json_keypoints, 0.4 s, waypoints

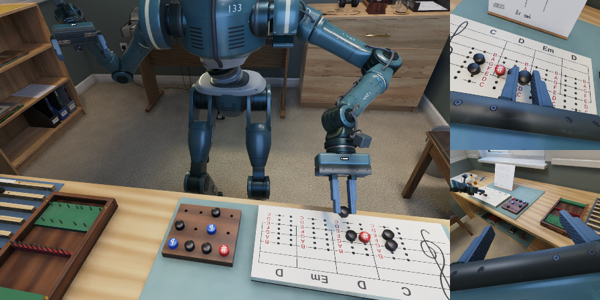R 293 -360 1099, 75 59 -31, 64 -76 10, 110. L 587 354 857, 81 5 -59, 6 -100 0, 21. Base. Camera 1001 184 1349, -76 -16 -63, -16 99 -6
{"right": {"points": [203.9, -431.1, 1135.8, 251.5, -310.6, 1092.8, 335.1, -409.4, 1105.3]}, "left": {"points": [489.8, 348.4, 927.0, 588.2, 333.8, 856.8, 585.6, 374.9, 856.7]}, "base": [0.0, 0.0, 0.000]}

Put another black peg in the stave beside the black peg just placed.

{"right": {"points": [204.1, -431.1, 1135.8, 251.7, -310.7, 1092.7, 335.3, -409.5, 1105.1]}, "left": {"points": [486.8, 370.8, 907.6, 584.4, 367.0, 837.2, 583.1, 387.0, 837.2]}, "base": [0.1, 0.1, 0.000]}
